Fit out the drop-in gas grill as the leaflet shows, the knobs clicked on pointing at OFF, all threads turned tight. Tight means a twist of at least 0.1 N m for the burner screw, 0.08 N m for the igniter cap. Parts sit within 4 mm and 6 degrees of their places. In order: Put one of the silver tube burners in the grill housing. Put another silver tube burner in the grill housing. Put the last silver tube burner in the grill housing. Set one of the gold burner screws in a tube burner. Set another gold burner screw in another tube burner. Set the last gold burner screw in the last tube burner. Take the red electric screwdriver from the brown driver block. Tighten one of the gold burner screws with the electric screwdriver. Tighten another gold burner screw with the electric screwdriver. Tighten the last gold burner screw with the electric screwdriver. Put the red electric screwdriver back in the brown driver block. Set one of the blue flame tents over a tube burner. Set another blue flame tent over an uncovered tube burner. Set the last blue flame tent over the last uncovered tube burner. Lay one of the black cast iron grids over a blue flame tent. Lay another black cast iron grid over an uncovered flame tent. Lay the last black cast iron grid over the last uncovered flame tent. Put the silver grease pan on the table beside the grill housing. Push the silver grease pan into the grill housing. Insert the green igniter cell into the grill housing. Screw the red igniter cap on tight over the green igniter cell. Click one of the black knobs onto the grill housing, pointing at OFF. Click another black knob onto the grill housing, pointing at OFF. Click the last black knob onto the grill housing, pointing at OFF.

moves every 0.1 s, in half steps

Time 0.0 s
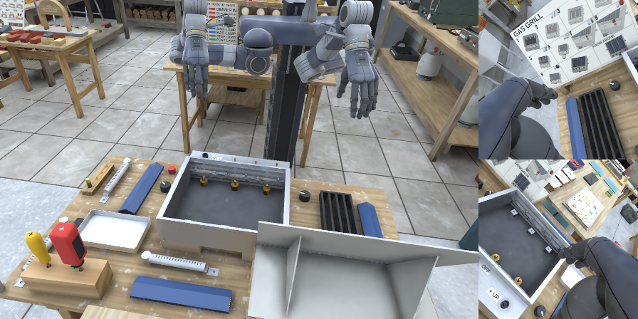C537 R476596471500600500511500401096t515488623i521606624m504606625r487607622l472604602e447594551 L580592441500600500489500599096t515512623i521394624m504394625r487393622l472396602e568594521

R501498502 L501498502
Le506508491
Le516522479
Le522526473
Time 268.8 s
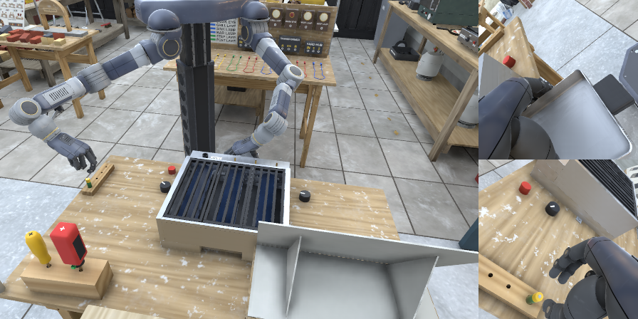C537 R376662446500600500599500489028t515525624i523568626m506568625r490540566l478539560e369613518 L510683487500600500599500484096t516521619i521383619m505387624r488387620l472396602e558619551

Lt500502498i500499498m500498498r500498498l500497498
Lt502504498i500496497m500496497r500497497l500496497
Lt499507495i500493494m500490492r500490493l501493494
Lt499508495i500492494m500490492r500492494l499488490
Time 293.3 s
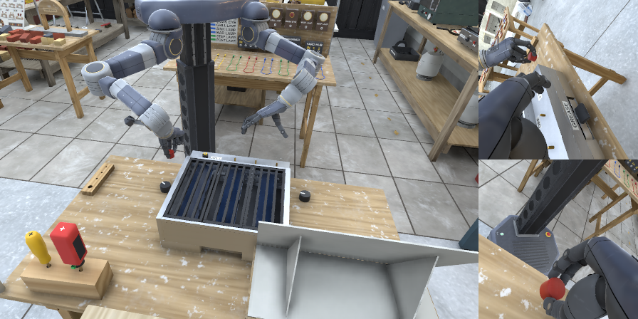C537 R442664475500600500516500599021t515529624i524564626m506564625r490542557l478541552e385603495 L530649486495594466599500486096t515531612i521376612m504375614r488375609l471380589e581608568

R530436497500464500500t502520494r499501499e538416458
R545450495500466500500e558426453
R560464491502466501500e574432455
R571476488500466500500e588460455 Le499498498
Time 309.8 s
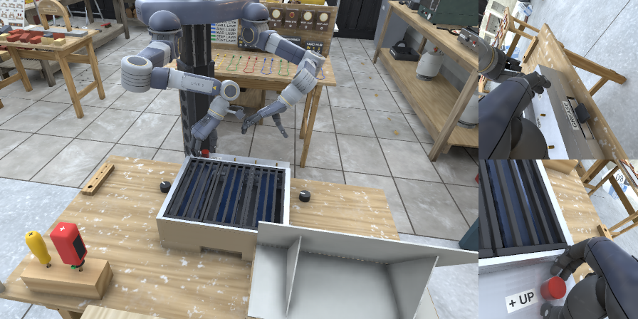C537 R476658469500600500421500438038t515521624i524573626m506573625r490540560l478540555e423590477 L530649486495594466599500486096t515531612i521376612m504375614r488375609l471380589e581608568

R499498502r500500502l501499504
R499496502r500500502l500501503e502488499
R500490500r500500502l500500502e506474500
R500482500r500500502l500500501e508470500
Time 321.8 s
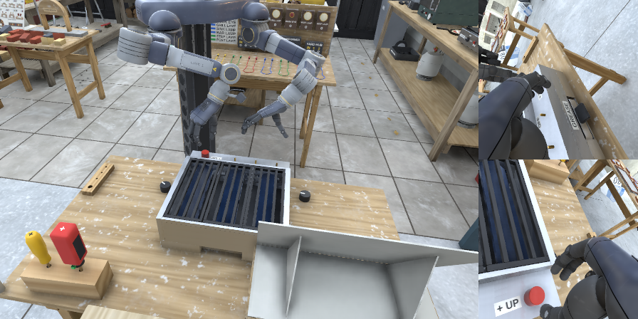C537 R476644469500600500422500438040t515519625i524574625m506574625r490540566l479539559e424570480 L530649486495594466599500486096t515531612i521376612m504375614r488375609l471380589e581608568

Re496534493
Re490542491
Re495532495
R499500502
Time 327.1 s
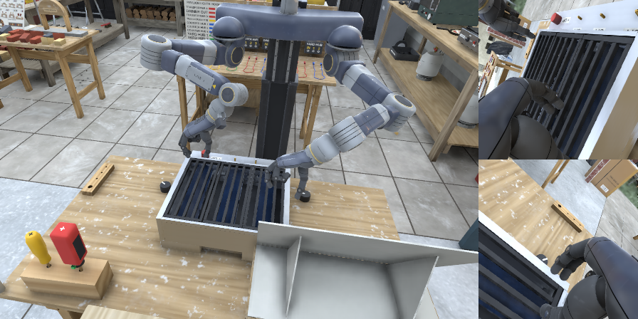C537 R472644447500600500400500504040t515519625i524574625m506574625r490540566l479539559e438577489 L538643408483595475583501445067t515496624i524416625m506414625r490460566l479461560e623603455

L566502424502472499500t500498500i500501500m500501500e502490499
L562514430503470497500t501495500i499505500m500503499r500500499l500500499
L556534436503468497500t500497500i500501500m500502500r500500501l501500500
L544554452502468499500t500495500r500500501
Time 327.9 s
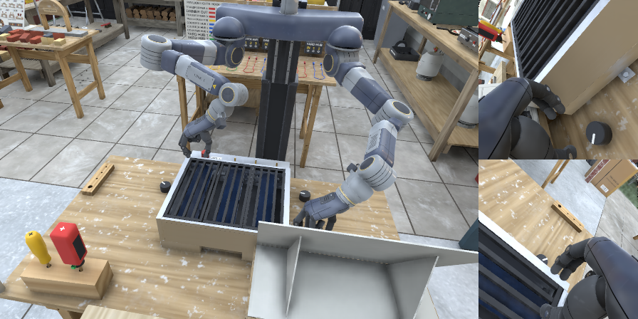C537 R472644447500600500400500504040t515519625i524574625m506574625r490540566l479539559e438577489 L559664384497597476599500489043t516481624i523424625m506424624r490460565l479461558e624610457

L499528504498492499500m500496501l500500501
Li500498500r500500501
hold
L499498502500500500500
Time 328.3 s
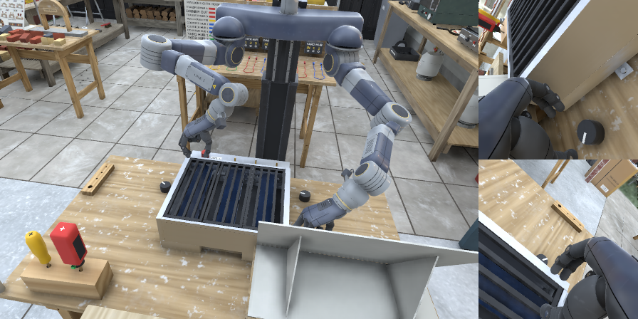C537 R472644447500600500400500504040t515519625i524574625m506574625r490540566l479539559e438577489 L559668384498597475600500493052t515487624i523420625m506420625r490460566l479461559e624612458

hold
hold
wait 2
L501496504
hold
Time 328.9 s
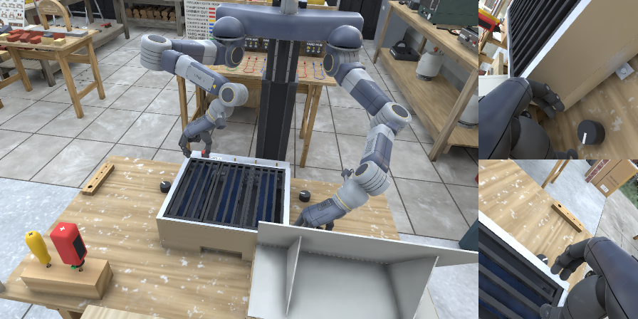C537 R472644447500600500400500504040t515519625i524574625m506574625r490540566l479539559e438577489 L558668384498597476600500493052t515487624i523420625m506420625r490460566l479461559e624612458

hold
L499498502
hold
L499504502
L499534502500506500500
L499564502500512500500
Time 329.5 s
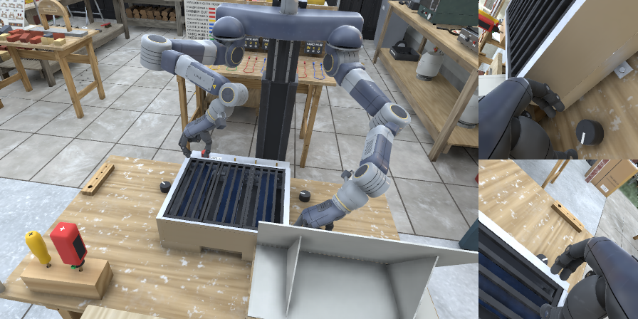C537 R472644447500600500400500504040t515519625i524574625m506574625r490540566l479539559e438577489 L558671384498597476600500491052t515487624i523420625m506420625r490460566l479461559e623614458

L499558502
L499538502
L499526504
L501520504
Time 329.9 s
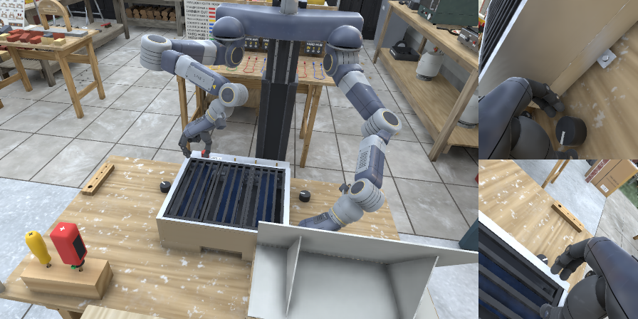C537 R472644447500600500400500504040t515519625i524574625m506574625r490540566l479539559e438577489 L558681384497597476599500487052t515487624i523420625m506420625r490460566l479461559e618619458

L501512502
hold
hold
hold
Lt500494500i500505500m500505500
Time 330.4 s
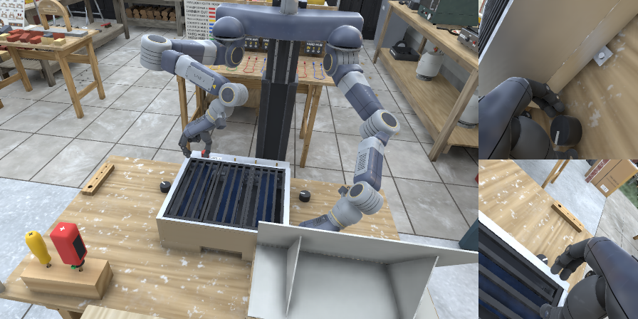C537 R472644447500600500400500504040t515519625i524574625m506574625r490540566l479539559e438577489 L558683384497597476599500487052t515487624i523420625m506420625r490460566l479461559e618619458

hold
Li500505500m500505500
Lt500496500i500505500m500505500
Lt500496500m500505500
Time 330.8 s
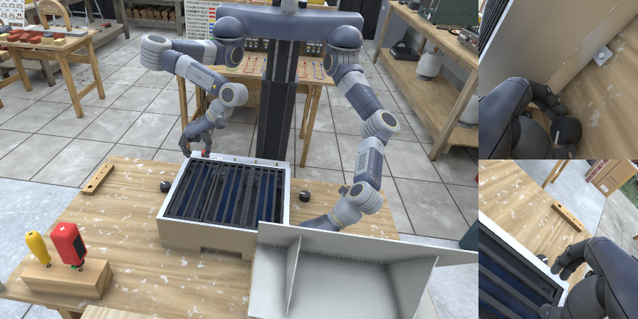C537 R472644447500600500400500504040t515519625i524574625m506574625r490540566l479539559e438577489 L558683384497597476599500487040t515481624i523426625m506426625r490460566l479461559e618619458

Li500504500m500505500
Lt500496500i500505500m500505500
Lt500501500i500499500m500502500
Lt501486497i499505499m500506498r500500498l500500499
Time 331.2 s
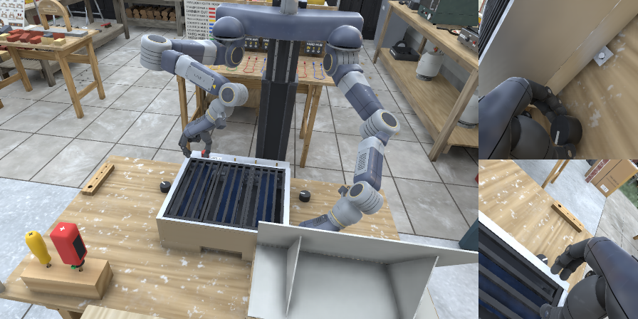C537 R472644447500600500400500504040t515519625i524574625m506574625r490540566l479539559e438577489 L558683384497597476599500487036t515480625i524428625m506430626r490460566l479461559e618619458

Lt502472492i499512497m500512495r500500497l501500497
Lt504462486i498519495m499517493
Lm499517493r500500497l501499497
Lt503463486i498520494m499519493r500500497l501500498
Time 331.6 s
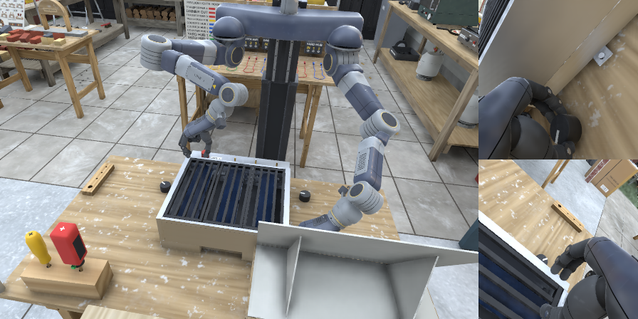C537 R472644447500600500400500504040t515519625i524574625m506574625r490540566l479539559e438577489 L558683384497597476599500487031t516476624i524430625m505431625r490460563l479460556e618619458

Ll500500498
Lr500500497l500500498
Ll500500498
hold
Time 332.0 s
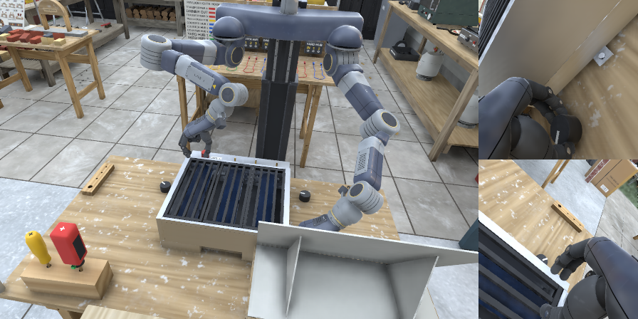C537 R472644447500600500400500504040t515519625i524574625m506574625r490540566l479539559e438577489 L558683384497597476599500487030t515477624i525431625m505432625r490460559l479460554e618619458

L501478502500504500500i497518494m500517493r500499497l500499498
L501440502500506500500e511468490
L499410502500510500500e510452484
L501402504500514500500e503452482
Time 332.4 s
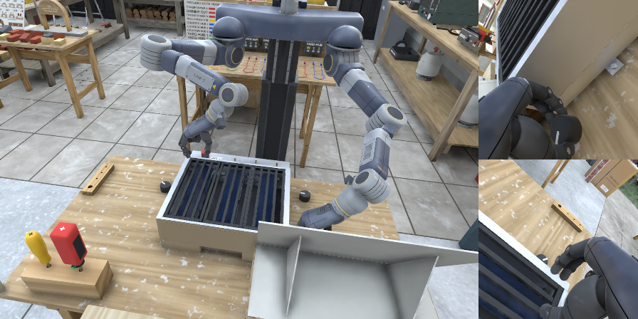C537 R472644447500600500400500504040t515519625i524574625m506574625r490540566l479539559e438577489 L558669384496597476598500481031t515477624i524431625m505432625r490459557l479459552e620613457

L501400504500518500500t504462485i497518495r499499499l500499499e496452484
L498398508500520500500e490450483
L491404520500522500500e493456488
L483416541502524501500r500498499e502464494
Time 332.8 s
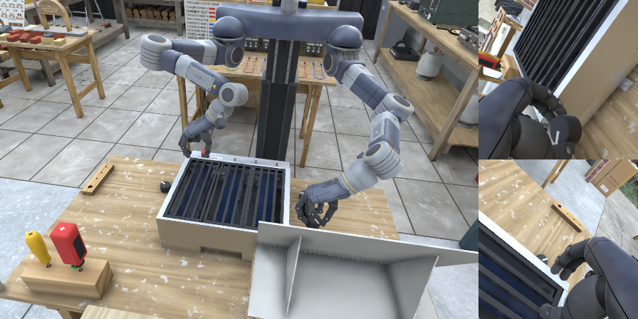C537 R472644447500600500400500504040t515519625i524574625m506574625r490540566l479539559e438577489 L557650386492597476595499468031t515477624i523430625m505432625r490458556l478458551e620603454

L473438561502522501500e514478502
L465464580500522500500e521496508
L462484589500522500500e520508509
L460496591502520501500e516510508
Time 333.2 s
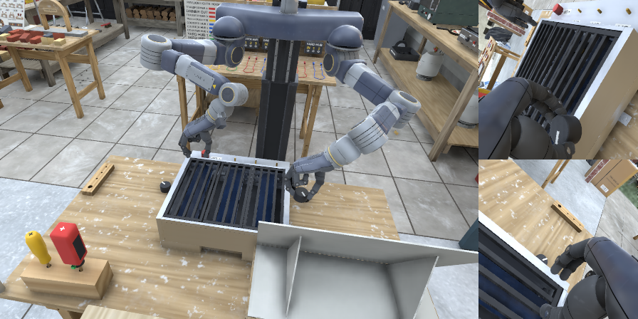C537 R472644447500600500400500504040t515519625i524574625m506574625r490540566l479539559e438577489 L549641405488597478587499450031t515477624i523430625m505432625r490457556l478458551e626601456

L460500591502518501500
L459500593500518500500
L459500593500518500500
L458502590502518501500e498510501
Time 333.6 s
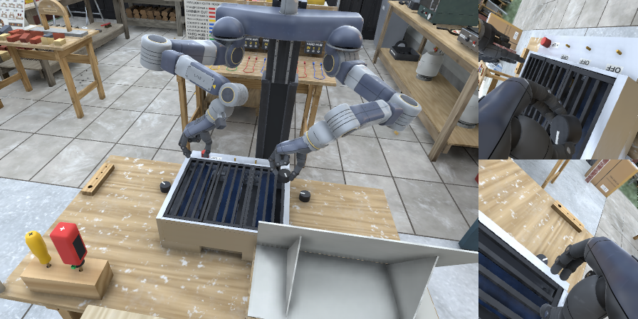C537 R472644447500600500400500504040t515519625i524574625m506574625r490540566l479539559e438577489 L539641425486597480579499439031t515477624i523430625m505432625r490457556l478458551e628604457

L458502590502518501500e492504498
L459500593502518501500e490506497
L459500593500520500500e483506493
L460500591500520500500e477508492
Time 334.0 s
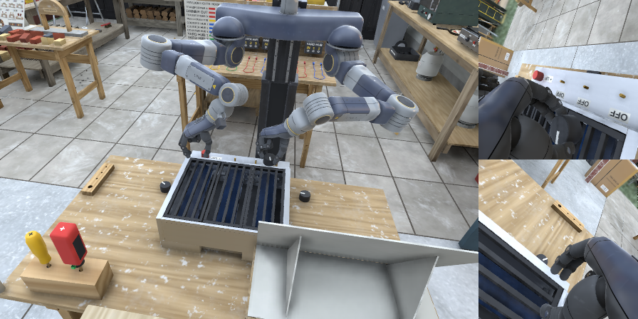C537 R472644447500600500400500504040t515519625i524574625m506574625r490540566l479539559e438577489 L529642445483597482569499428031t515477624i523430625m505432625r490457556l478458551e626605456

L460506589502518501500e473506491
L461516587501520502500e472506490
L469534570499516502500e472518495
L483556541
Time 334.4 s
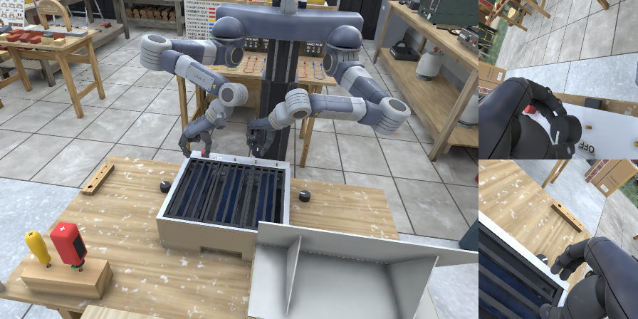C537 R472644447500600500400500504040t515519625i524574625m506574625r490540566l479539559e438577489 L521647461481597485560500420031t515477624i523430625m505432625r490457556l478458551e620607455

L493554519t502463485i498519494m501517493
L500528506
L501506502
hold
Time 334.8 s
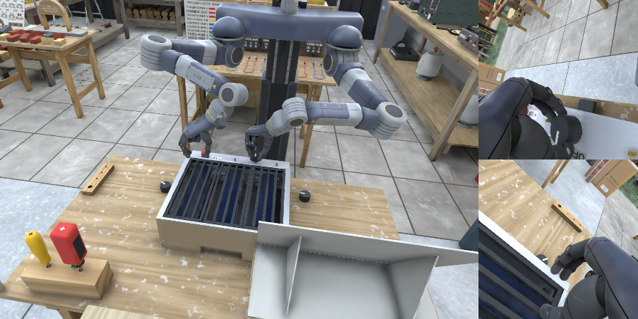C537 R472644447500600500400500504040t515519625i524574625m506574625r490540566l479539559e438577489 L521653463480597485560500420031t514477624i524431625m506431625r490457556l478458551e619612456

hold
L504502501498504501500
L509504498495506503500
L506508500496504501500
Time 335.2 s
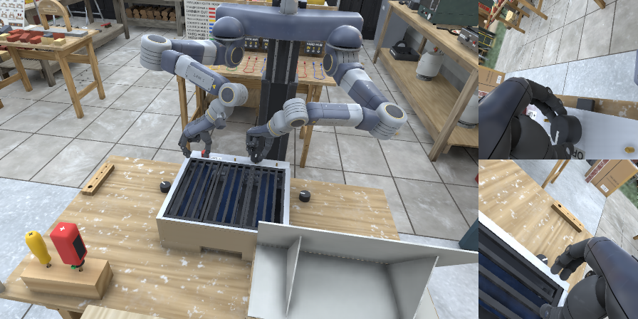C537 R472644447500600500400500504040t515519625i524574625m506574625r490540566l479539559e438577489 L522654462479596484558499419031t514477624i524431625m507431625r490457556l478458551e620612456

L504512501
L501512502t505463485
L499510502
L501506502
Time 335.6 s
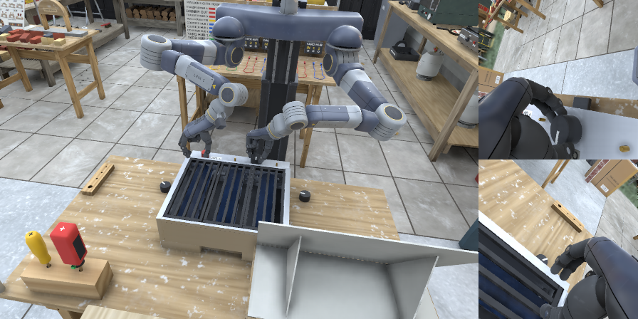C537 R472644447500600500400500504040t515519625i524574625m506574625r490540566l479539559e438577489 L522657462479596483558498418031t515477624i524431625m507431625r490457556l478458551e620613457

hold
hold
hold
L501500502500496500500
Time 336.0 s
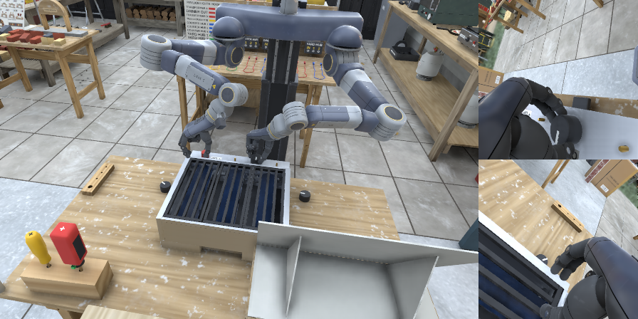C537 R472644447500600500400500504040t515519625i524574625m506574625r490540566l479539559e438577489 L522657462479596483558498419031t515477624i524431625m507431625r490457556l478458551e620614457

L501504502500492500500
L501508502
L501512502e502500501
L501516502
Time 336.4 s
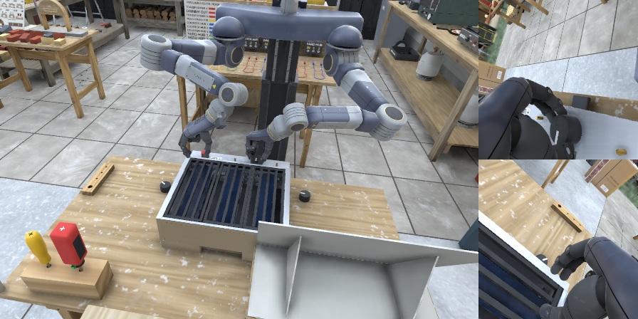C537 R472644447500600500400500504040t515519625i524574625m506574625r490540566l479539559e438577489 L522658462479596482561499421031t514477624i524431625m506431625r490457556l478458551e621614457

L501520502
L501520502
L502516501501500498500
L502508501
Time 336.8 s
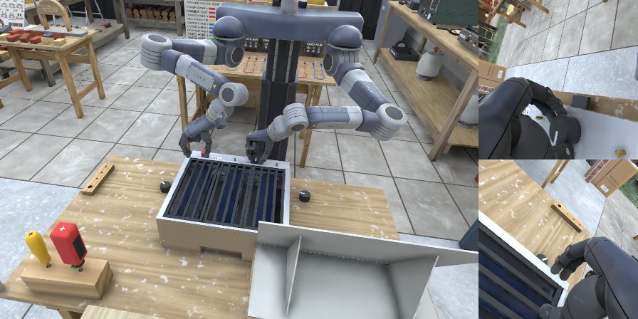C537 R472644447500600500400500504040t515519625i524574625m506574625r490540566l479539559e438577489 L522659462479596482561498421031t513477624i524432625m506432625r490457556l478458551e621614457

L502500501
L502494501
L501490502
L501490502
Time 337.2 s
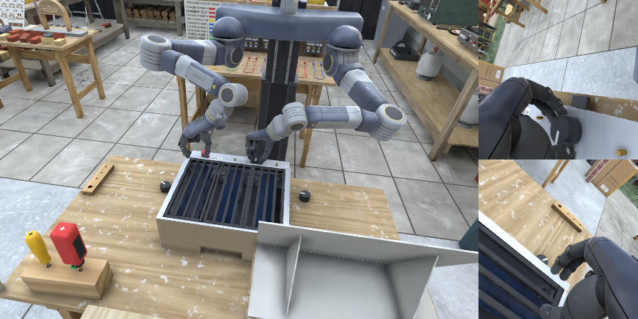C537 R472644447500600500400500504040t515519625i524574625m506574625r490540566l479539559e438577489 L522658462480596482561498421031t514477624i524431625m507431625r490457556l478458551e621614457

hold
hold
L503494503t502480495i499510498m499510497
L503496503t499500500i500501500m500501500
Lt500502500i500499500m500499500
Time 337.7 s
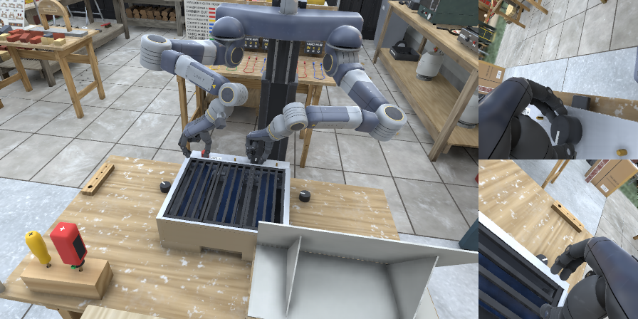C537 R472644447500600500400500504040t515519625i524574625m506574625r490540566l479539559e438577489 L522658462480596482561498421034t514479624i524430626m506430626r490457556l478458551e621614457

Lt500502500i500497500m500497500
Lt500503499i500496499m500496499
L502498501t500507500i499492500m500492500r500501502l500501501
L502486501t501508500i499492500m500492500r500504504l501503503
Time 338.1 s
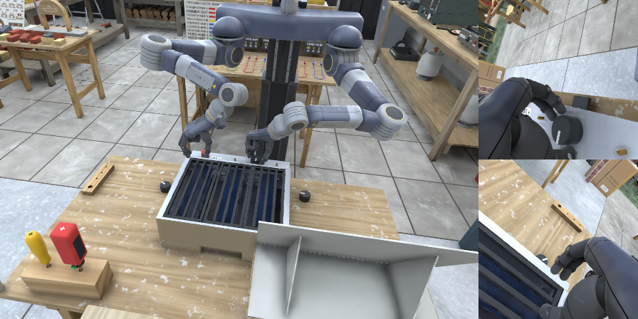C537 R472644447500600500400500504040t515519625i524574625m506574625r490540566l479539559e438577489 L522657462480596482561498421042t514482624i524425625m506426625r490457556l478458551e621614457

L501470502m500494500r500501505l501502505
L501458504t501502500i500498500r500501503e498474491
L499454502r500499505l500500502
L499468502l500500502
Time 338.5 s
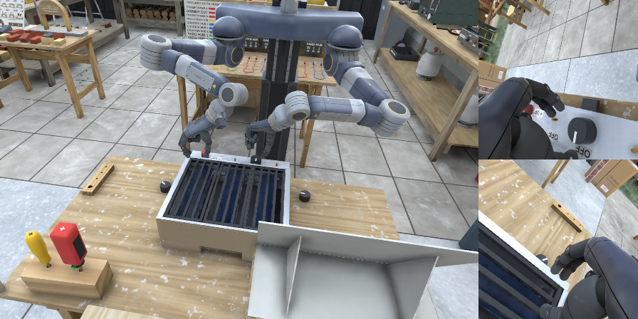C537 R472644447500600500400500504040t515519625i524574625m506574625r490540566l479539559e438577489 L522648462480596482561498421053t515487624i524420625m506420625r490459562l479461556e621609455

hold
Lr500500502l500500502
Ll500500502
hold
Lr500501501l501500502
hold
L502500501
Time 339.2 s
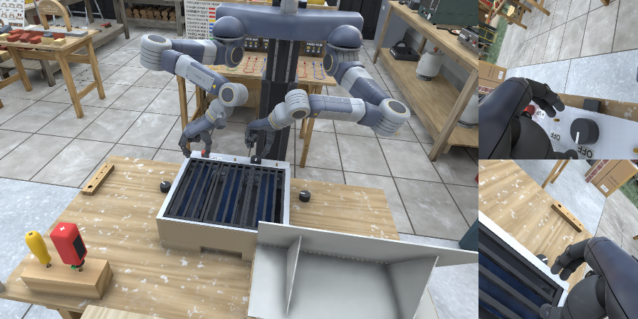C537 R472644447500600500400500504040t515519625i524574625m506574625r490540566l479539559e438577489 L522648462480596482561498421052t515487624i524420625m506420625r490460566l479461560e620608455

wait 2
L501500502
hold
R518498501500492500500t500494499i500506500m500506500e513492489 L514486502501498498500
R552498499500478500500e533466476 L533464499503492497500
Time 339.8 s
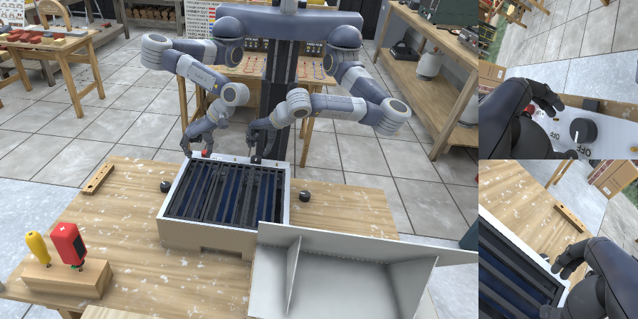C537 R473644447500600500400500502042t515518625i524575625m506575625r490540566l479539559e439576489 L523647462481597483561498421052t515487624i524419625m506420625r490460566l479461560e621608455

R574498501500468500500e550450468 L556462498505490497500
R581498501500466500500t500498500e548468467 L575480497505490497500
R581496501500466500500e546488467 L584498495503490495500
R579498500500464500500 L582502495503492495500
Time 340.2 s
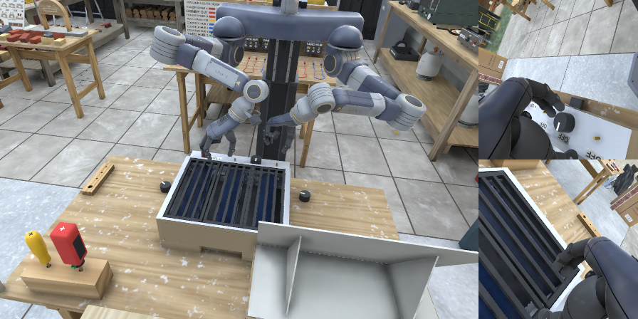C537 R492643447500600500404500473052t515513624i524580625m506580625r490540566l479539559e449569481 L540642461485598484568499427052t515487624i524419625m506420625r490460566l479461560e634606461

R575498499500464500500 L580502496505492495500e563502544
R575500499500466500500 L580502496505490495500
R577498500498466499500e546502473 L582502495503490495500
R579498500499464498500e548502475 L582502497503492495500
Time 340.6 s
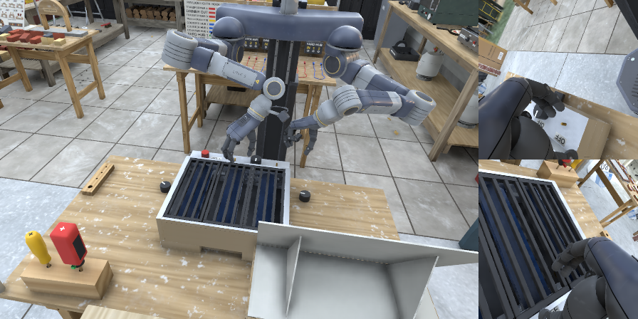C537 R509643446500600500414499448052t515513624i524580625m506580625r490540566l479539559e459569475 L559643460489598487573499432052t515487624i524419625m506420625r490460566l479461560e648608473

R576498501501464498500e545500479 L582502497505492495500
R575498499500466500500e547502479 L580504496505492495500
R575498499500466500500e546504481 L580504496505492495500
R577500500501466498500e548504484 L580502494505492495500
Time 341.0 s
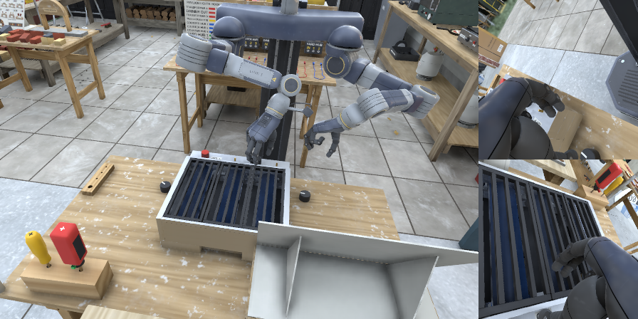C537 R524643446499600500429500430052t515513624i524580625m506580625r490540566l479539559e470570470 L575644459492599490577500436052t515487624i524419625m506420625r490460566l479461560e658608486

R576500501499466498500 L580500494503490495500
R574498501498466499500 L580502496503490495500
R574498501500466500500 L580502496505492497500e523494547
R575498499500464500500e543502493 L580502496505492497500e519490544
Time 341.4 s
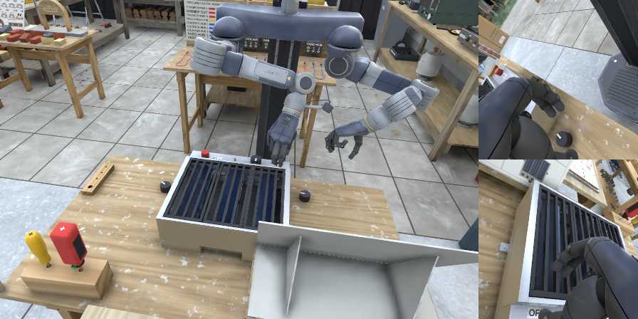C537 R542643446499600500450500413052t515513624i524580625m506580625r490540566l479539559e481571467 L593644457495600492581500441052t515487624i524419625m506420625r490460566l479461560e665608498

R573500499499464498500e537512491 L580502496505490495500e516490540
R568504499499466498500 L580500494505490495500e512494534
R562512502501466498500 L580500494505492495500e511490530
R553520502500466500500 L580502496505492495500e514466526
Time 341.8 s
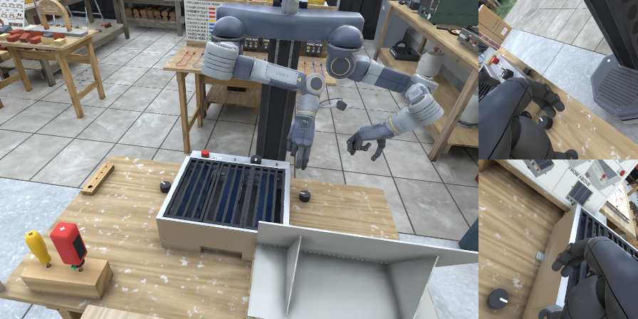C537 R559645445500600500478500402052t515513624i524580625m506580625r490540566l479539559e489573466 L614645456498600497585501448052t515487624i524419625m506420625r490460566l479461560e668606507

R543528501498466499500 L578502496505492495500e515460529
R535538501499466498500 L580500496503492497500e510468523
R524548502501466498500 L561500497503492497500e507474514
R516556502501464498500 L527500501e502484501
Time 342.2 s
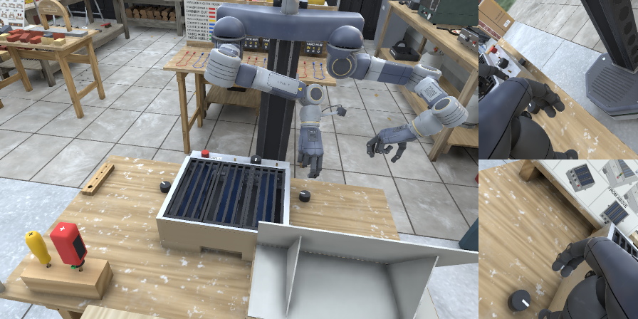C537 R567655445500600500505500400052t515513624i524580625m506580625r490540566l479539559e491578465 L629645455500600500588500453052t515487624i524419625m506420625r490460566l479461560e670599512

R506564502501464498500
R499572502500466500500
R498558501498474499500
R499526504
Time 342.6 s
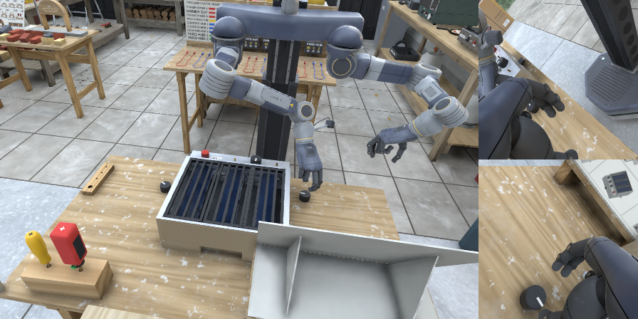C537 R567668445500600500527500404052t515513624i524580625m506580625r490540566l479539559e487586464 L629646455500600500588500453052t515487624i524419625m506420625r490460566l479461560e670598512

hold
hold
L498498501
hold
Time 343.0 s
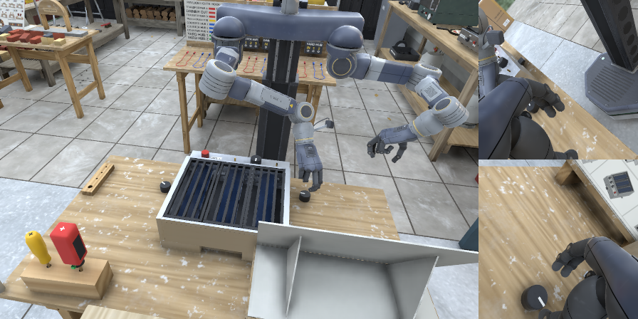C537 R567668445500600500527500404052t515513624i524580625m506580625r490540566l479539559e487587464 L629646455500600500588500453052t515487624i524419625m506420625r490460566l479461560e670598512

hold
R494498500 L496498501
hold
L496498501
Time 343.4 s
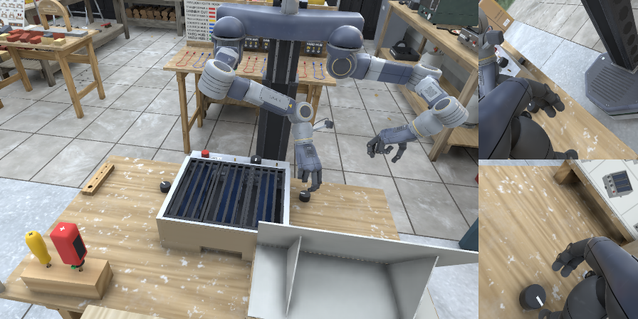C537 R567668445500600500527500404052t515513624i524580625m506580625r490540566l479539559e487587464 L629645455500600500588500453052t515487624i524419625m506420625r490460566l479461560e670598512

hold
hold
R499536502500494500500e502518499
R499572504500488500500e506538500 Le499500496
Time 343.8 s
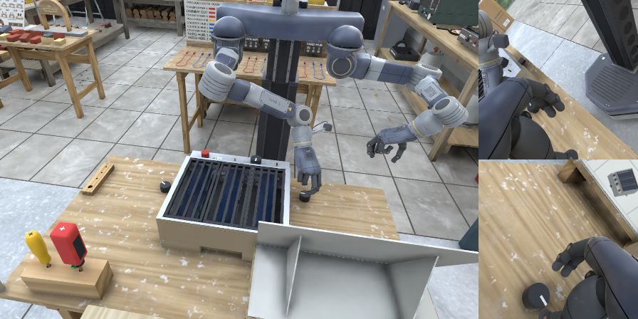C537 R567674445500600500530500405052t515513624i524580625m506580625r490540566l479539559e487588464 L629645455500600500588500453052t515487624i524419625m506420625r490460566l479461560e670598512

R497572503e508542500
R498550501e504534501
R497526503e504520501
hold
